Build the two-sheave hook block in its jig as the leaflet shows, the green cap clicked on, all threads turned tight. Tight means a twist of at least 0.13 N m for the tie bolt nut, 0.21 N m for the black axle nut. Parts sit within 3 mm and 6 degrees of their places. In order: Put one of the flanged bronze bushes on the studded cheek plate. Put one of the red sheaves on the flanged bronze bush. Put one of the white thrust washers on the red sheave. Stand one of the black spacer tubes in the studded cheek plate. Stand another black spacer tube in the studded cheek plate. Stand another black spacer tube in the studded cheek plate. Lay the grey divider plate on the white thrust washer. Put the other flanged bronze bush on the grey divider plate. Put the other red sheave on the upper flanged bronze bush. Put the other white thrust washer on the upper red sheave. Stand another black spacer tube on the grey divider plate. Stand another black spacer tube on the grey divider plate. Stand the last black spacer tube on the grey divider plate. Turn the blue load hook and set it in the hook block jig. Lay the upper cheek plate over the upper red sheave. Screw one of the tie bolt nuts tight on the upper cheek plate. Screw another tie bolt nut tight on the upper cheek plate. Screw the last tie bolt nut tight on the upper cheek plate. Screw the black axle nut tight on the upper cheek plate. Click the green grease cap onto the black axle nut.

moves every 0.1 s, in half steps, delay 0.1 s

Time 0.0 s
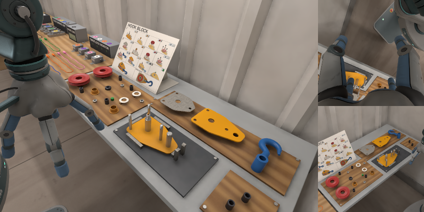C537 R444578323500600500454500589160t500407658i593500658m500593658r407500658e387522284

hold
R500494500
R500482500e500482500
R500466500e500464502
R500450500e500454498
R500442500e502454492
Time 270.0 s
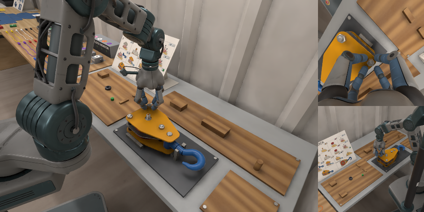C537 R494610401501600500566500575032t500474657i525500658m500525657r475500657e460507350

R500500502500382500500
R500500500500382500500
R500500498500382498500
R500500500500382498500
R500500500498382500500
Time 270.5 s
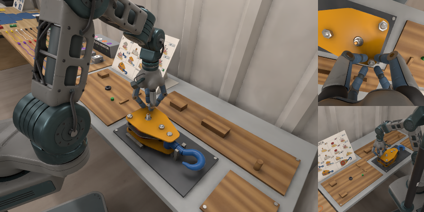C537 R494610401500600501466499594032t500474657i525500658m500525657r475500657e460508349

R500500500498382500500
R500500500500382500500
R500500500500382500500
R500502500500390498500
R500502500500430498500
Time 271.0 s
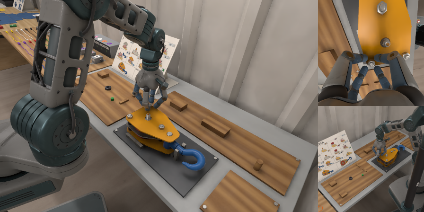C537 R494610401500600500401500514032t500474657i525500658m500525657r475500657e460508349

R498500498500474500500
hold
R500500500
Rt500504500i495500500m500496500r504500500
hold
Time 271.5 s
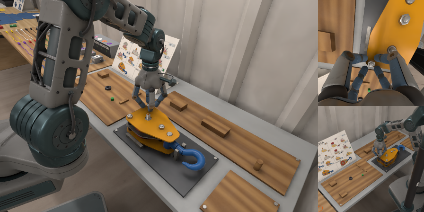C537 R494610401500600500401500483032t500474657i525500658m500525657r475500657e460508348

Rt500504500i495500500m500496500r504500500
Rt500504500i495500500m500496500r504500500
Rt500504500i495500500m500496500r504500500
Rt500504500m500496500r504500500
Rt500501499i496500498m500497498r503500498
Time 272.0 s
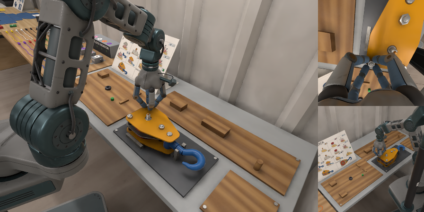C537 R494610401500600500401500483019t500481657i518500658m500520657r481500657e460508349

Rt500503498i492500495m500493496r507500496
R500502500500508500500t500505496i488500493m500489494r511500494
R500500500500548500500t500505497r510500495e500504496
R502498500500592500500t500504498
R502498500500616500500
R502498500500620500500
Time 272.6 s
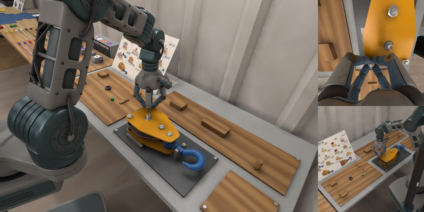C537 R494610401500600500401500517016t500483655i517500657m500518656r482500656e460509348

R502498500502620500500i490500495
R502498500502620500500
R502498502500620500500
R502498502500620500500
R502498500500620500500
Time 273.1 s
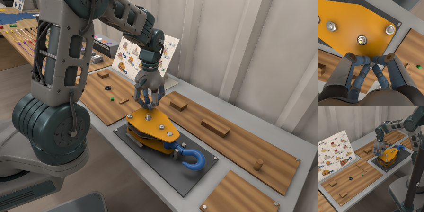C537 R494611401500600500470500595016t500483655i517500657m500518656r482500656e460508349

R502498500500620500500e500502500
R502498500500620500500
R502498500500620500500
R502498500500620500500
R502498500500620498500
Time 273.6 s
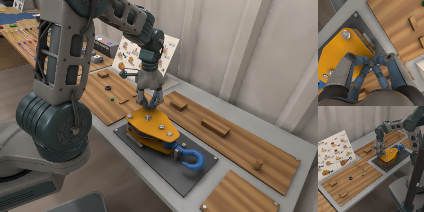C537 R494611401500600499570500571016t500483656i517500657m500518656r482500656e460508350

R502498500500620498500i489500495
R502498500500622500500
R502496500502622500500
R502496498500620500500e500498498
R502498498500620500500
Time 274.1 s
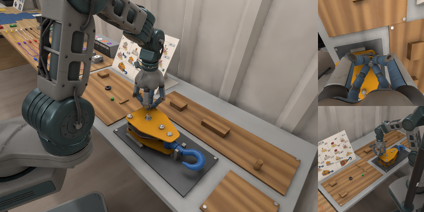C537 R494611401500600500595500469016t500483656i517500657m500518656r482500656e459506352

R502498498500620500500
R502496500500620498500
R502498498500620500500m500491496
R500498498500620500500t500503499i487500493r511500495
R500498498500614500500i484500492
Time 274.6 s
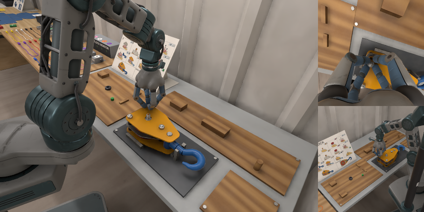C537 R494610401500600501517501402015t500484655i521500659m500518657r481500657e458505352

R496500494498574502500t500502499m500488494r511500495
hold
R496500496498506500500i491500495
Ri492500496m500490495
R496502496
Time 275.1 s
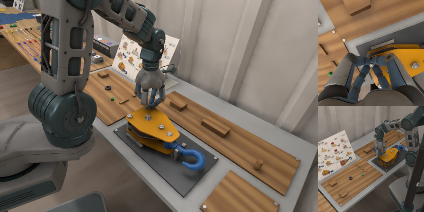C537 R494610402500600501464501407015t500486655i516500656m500520657r482500656e457505353

Ri494500497m500492496r507500496
R498500496498496502500t500501500i498500499m500497499r502500499
Rt500499500i501500500m500501500r499500500
R498500496500490502500t500497500i503500500m500504500r497500500
R498500498500478500500t500495500i505500500m500505500r495500500
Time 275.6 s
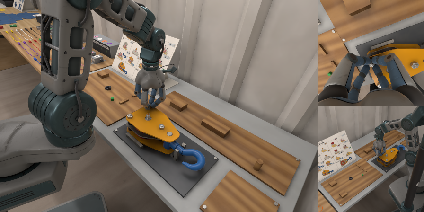C537 R494610401500600500464500407016t500485655i516500656m500520657r481500656e458505353

R498500498500442500500m500504500e506504492
R500500500500404500500r498500500
R500500498500386500500t500497501i504500500r498500500
R500498500500382500500t500496502i504500501m500501500r498500501
R500500500498382500500t500496502
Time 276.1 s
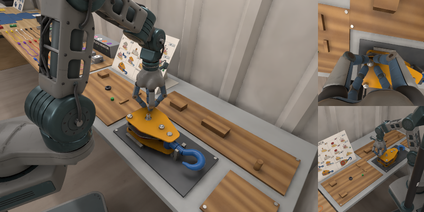C537 R494610401500600500525500403026t500480655i522500656m500525657r477500656e459505352

R500500500500382500500t500497501i502500501
R500500500500382500500t500498501
R500500500500380500500r499500500
R500500500500382500500i501500500
R500500500500382500500t500499500
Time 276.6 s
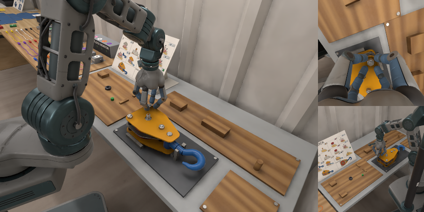C537 R494610401500600500597500477031t500475657i525500657m500525657r475500657e459506351

R500500500500382500500
R500500500500382500500
R500500500500382500500e504508492
R500500500500382500500
R500498500500382498500
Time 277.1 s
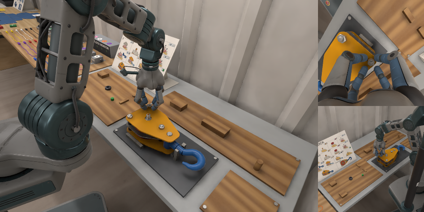C537 R494610401500600500567500575032t500474657i526500657m500525657r474500657e460507350

R500500502500382498500
R500500500498382500500
R500500498498382500500
R500500500500382500500
R498500500500382500500
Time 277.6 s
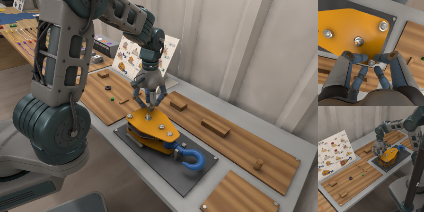C537 R494610401501600500466500594032t500474657i526500657m500525657r474500657e460508349

R500500500500382500500
R500500500500382500500
R500502500500382500500
R500502500500390498500
R500502500500430498500
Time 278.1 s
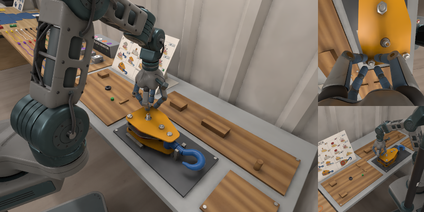C537 R494610401500600501401500514032t500474657i526500657m500525657r474500657e460508348

R500500500500472500500
hold
hold
Rt500505500i496500500m500496500r505500500
Rr509500500
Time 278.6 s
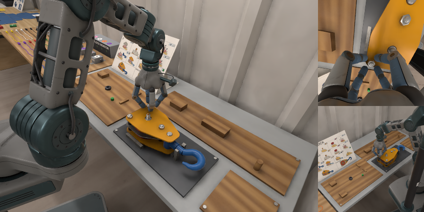C537 R494610401500600501402500482032t500474657i526500657m500525657r474500657e460509348

Rt500505500i496500500m500496500r504500500
Rt500505500i496500500m500496500r504500500
Rt500505500i496500500m500496500r503500500
Ri496500500m500496500
Rt500502499i497500499m500497499r503500499
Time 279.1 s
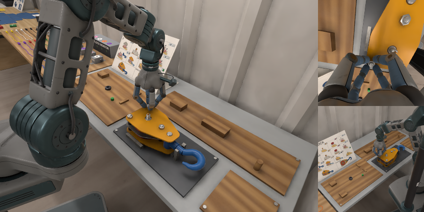C537 R494610401500600501402500482018t500483658i520500657m500520657r481500657e460509348

Rt500504497i493500496m500493496r507500496
R500500500500508500500t500506496i490500494m500489494r511500494
R500500500500550500500
R500498500500594500500e500502498
R500498500500616500500i491500496
R500498498500622500500
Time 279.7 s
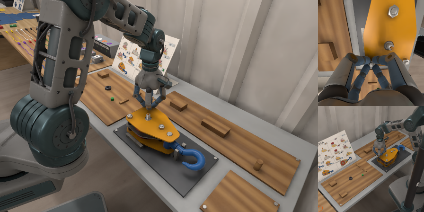C537 R494610401500600500401500517015t500484656i518500656m500518657r483500656e460509348

R500498500500622500500
R502498500500622500500
R502498500500622500500
R502498500500622500500
R502498500500622500500
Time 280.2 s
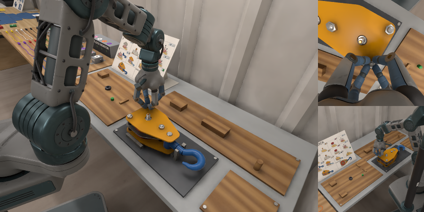C537 R494610401501600500471500596015t500484656i518500656m500518657r483500656e460508349

R502498500502622500500
R502498500502622500500e500500498
R502498500500622500500
R502498500500622500500
R502498500500624500500
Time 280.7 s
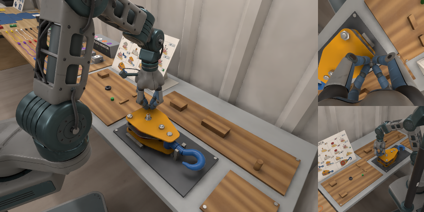C537 R494610401500600500573500569015t500484656i518500656m500518656r483500656e460507350

R502498500500624500500
R502498500500614500500
R502498498500572498500
R502498498500528498500
hold
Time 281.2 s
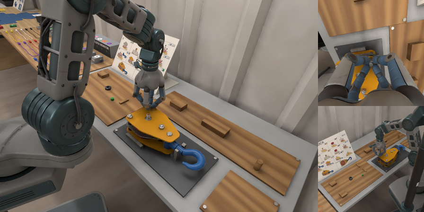C537 R494611401500600499598500478015t500484656i518500656m500518656r483500656e459506351

hold
R502500498500504500500t500507497i488500494m500487494r513500494
R502502498500514500500t500514493i478500487m500478487r522500487
R502504498500530500500t500518489i472500482m500472482r528500481e504504496
R502504498500546500500
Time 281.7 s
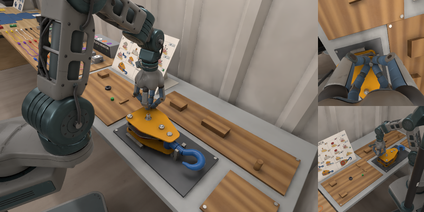C537 R494611401500600500596500471014t500484656i517500656m500517656r484500656e459506352

R502504498500554500500
R502504498500556500500t500517490
R502504498500556500500i473499483
R502504498500556500500
R502504498500550500500
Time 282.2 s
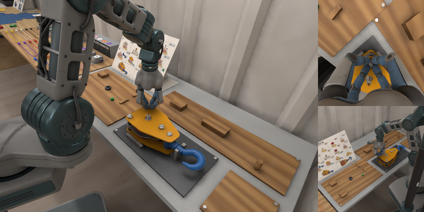C537 R494611401500600500573500432013t500484656i517500656m500517656r484500656e459506352

R502504498500542500500
R502504498500538500500
R502504498500538500500
R502504498500540500500
R502504498500538500500
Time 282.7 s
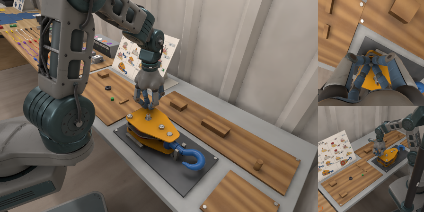C537 R494611401500600500542500409014t500484656i517500656m500517656r484500656e459506352

R502504498500530500500
R502504498500520502500
R502504498500516502500
R502504498500514500500
R502504498500514500500i474499483r527499482
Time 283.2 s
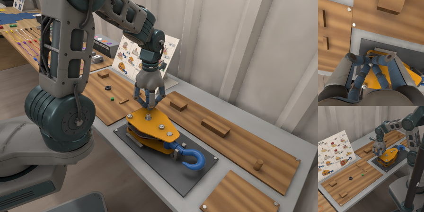C537 R494611401500600500519500402014t500484656i516500655m500517656r484500656e459506352

R502504498500514500500
R502504498500514500500i474499483r527499482
R502504498500514500500i474499483r527499482
R502504498500514500500i474499483r527499482
R502504498498514500500i474499483r527499482
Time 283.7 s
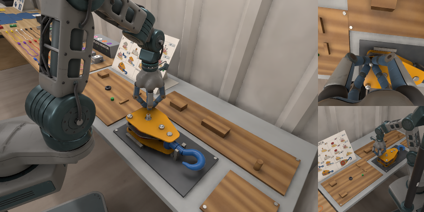C537 R494611401500600501507501400014t500484656i516500655m500517656r484500656e458505353

R502504498498514500500i474498483r527498482
R502504498500516500500i474498484m500472482r527498483
R502506498500524500500i474498484r527498483
R500506498500530500500i475498484r527498482
R500510500500528500500t500513493i482500488m500478486r523500485
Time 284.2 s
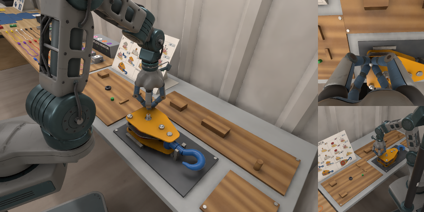C537 R494610401500600500493500400008t500487654i510500653m500515655r487500655e458505353

R500512500498520502500
R500514500498514502500t500513493i481500487m500479486r522500486
R502500500500496500500
hold
hold
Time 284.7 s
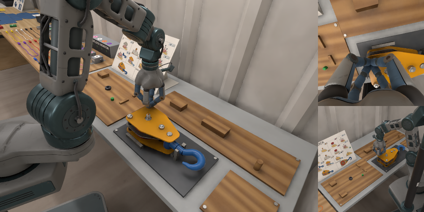C537 R494610401500600500480500402004t500489654i511500653m500512653r489500654e458505353

R500502500
hold
Rt500512492i481500487m500479486r521500485
R500498500t500503497i492500494m500491493r509500493
R500496500t500488502i510500502m500509501r490500501
R500494500t500480504i521500505m500519504r479500504
R500492500i521500505m500520505
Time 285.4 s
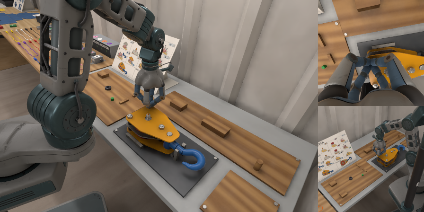C537 R494609401500600500481500402006t500487653i511500652m500512653r489500653e457505352

R500494500t500489502
R500490502
R494470506500496500500
R484456518500488500500
R461454541500468500500
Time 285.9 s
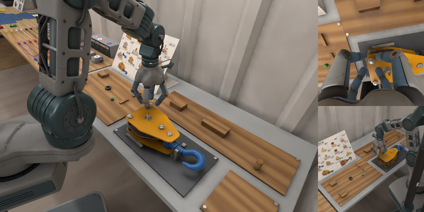C537 R494606402500600501482501402045t500468657i532500657m500532657r469500657e456504351

R439466565500444500500
R423484583498424500500
R415502591498412500500
R413514595500408500500
R413520595500408500500
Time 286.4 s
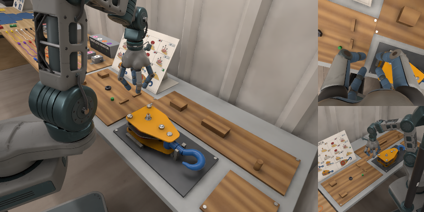C537 R478599419500600500536500407045t500468657i532500657m500532657r469500658e451504358

R415526593500408500500
R415530593500408500500
R415534591500408500500
R417538589500408500500
R419544587502412500500
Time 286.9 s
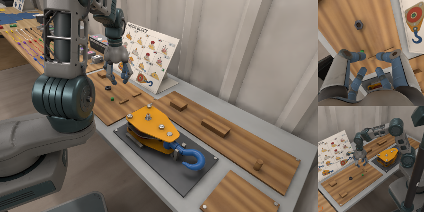C537 R455606444501600499594499465045t500468657i532500657m500532657r469500658e445509380

R427546581502424502500
R443546561502450502500e479540562
R463540540502474500500
R486522516
R496504506
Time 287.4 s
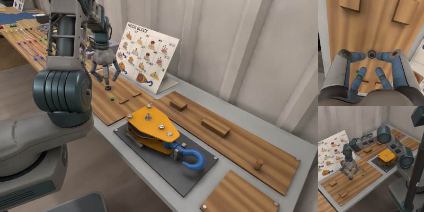C537 R438618462500600499598500521045t500468657i532500657m500532657r469500658e438518398

hold
hold
hold
R500510498
R500520498498500502500
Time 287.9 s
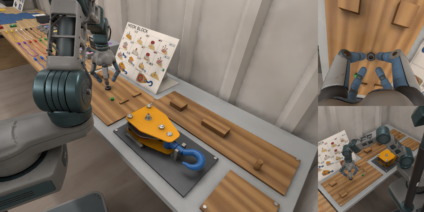C537 R437618463500600500598499522045t500468657i532500657m500532657r469500658e438519399

R500530500
R502534502
R500534500
R500530498
R500522500
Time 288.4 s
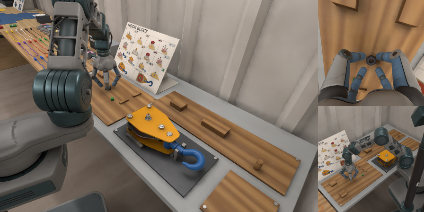C537 R437626463500600499598501522045t500468657i532500657m500532657r469500658e438522402

R502514500
hold
R500502498
hold
Rr499500500
Rt500504500i495500500m500495500r505500500
hold
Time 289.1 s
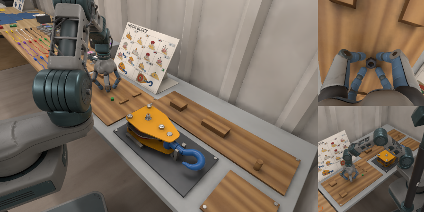C537 R437629463500600500598500522045t500468657i532500657m500532657r469500657e438523403

Rt500504500r505500500
Rt500504500i495500500m500495500r505500500
R500502500t500504500i495500500m500495500r505500500
Rt500504500r505500500
Rt500504500i495500500m500495500r505500500
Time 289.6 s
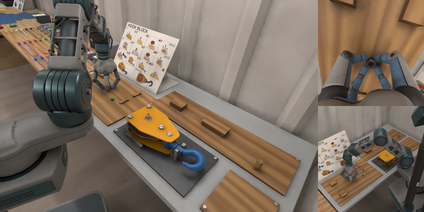C537 R437629462500600500598500522032t500474657i525500657m500525657r475500658e438523403

Rt500505500i501500500m500500499r500500499
Rt500502499i496500498m500496498r504500498
Rt500505497i490500495m500490495r510500495
Rt500508496i485500493m500484493r516500493
Rt500509496i485500493m500484493r516500493
R500496498t500508496
R502470494500494500500
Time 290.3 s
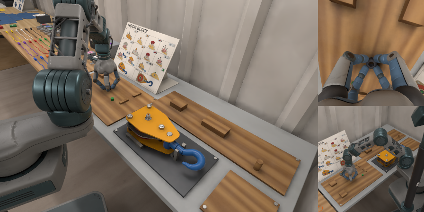C537 R437629463500600500598500522026t500478657i523500657m500523657r477500657e438523403

R508442488500484500500
R524422468500452500500
R539418447500420500500
R551426429500400500500
R557438421500390500500
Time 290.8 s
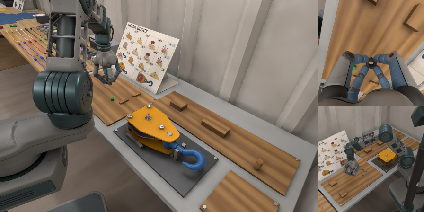C537 R442614456500600500585500552026t500478656i523500657m500523657r478500657e441515392

R561452417498386500500
R561460415498384500500
R563466411498384500500
R563470411498384500500
R565476409498384500500
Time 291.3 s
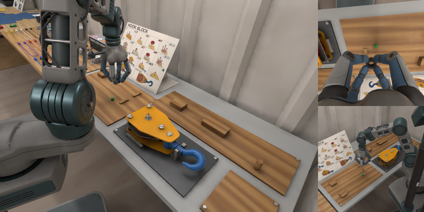C537 R458602434500600500499500600026t500478656i523500657m500523657r478500657e448507369

R565480409498384500500
R565484409500384500500
R565488409500384498500
R565492409500384498500
R565496409498386498500
